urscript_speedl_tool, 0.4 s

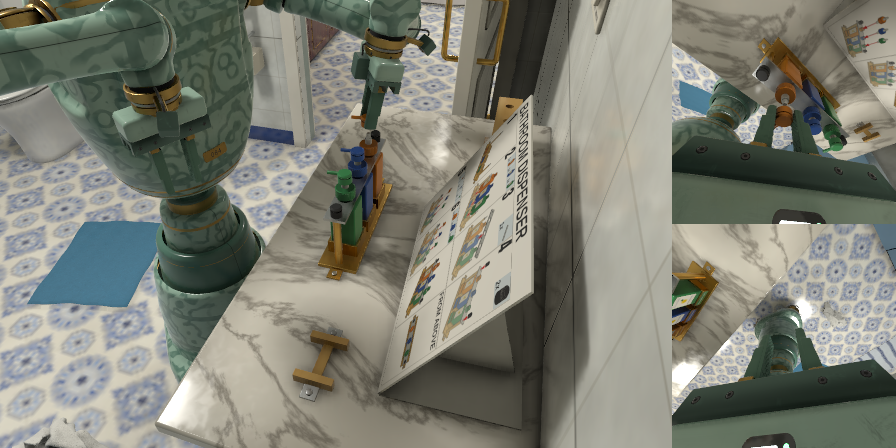R -246 417 584, 0 100 0, -78 0 -63, 33. L 40 444 788, -19 98 -4, 20 0 -98, 23. Base. Camera 638, -3 66 75, 100 4 0

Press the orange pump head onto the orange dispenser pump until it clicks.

speedl(in_tool([0.000, 0.000, 0.000, 0.00, 0.00, 0.00]), a=5) # right
rq_move(179) # right
speedl(in_tool([0.002, 0.001, 0.012, 0.00, 0.00, 0.00]), a=5) # left
rq_move(225) # left
set_base([0.000, 0.000, 0.000])
